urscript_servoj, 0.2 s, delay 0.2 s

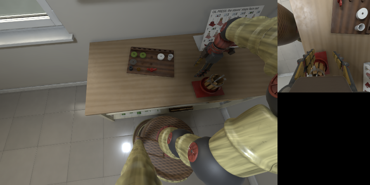R joints 9 -6 25 103 -1 58 -111, 485 -75 201, -1 -1 -100, 98 21 -1, 69. Torso joints 174. Base. Camera 29 204 779, 35 8 -93, 23 -97 0
servoj([0.1607, -0.1111, 0.4424, 1.8023, -0.0092, 1.0097, -1.9384])
rq_move(122)
set_torso([0.174])
set_base([0.000, 0.000, 0.0000])

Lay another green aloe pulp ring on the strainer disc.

servoj([-0.0661, -0.0168, 0.4532, 1.7305, 0.0092, 0.9766, -1.7011])
set_base([0.000, 0.000, 0.0002])
